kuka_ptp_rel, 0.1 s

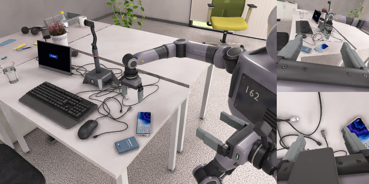R joints 66 71 -66 83 -97 90 -23, 442 -495 71, -1 0 -100, -56 83 0, 94. L joints 34 36 -23 138 -101 49 -4, 360 38 313, 29 -95 -7, -96 -30 2, 94. Torso joints 280. Camera 692 398 752, -25 -78 -58, -95 33 -3

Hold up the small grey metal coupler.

; hold
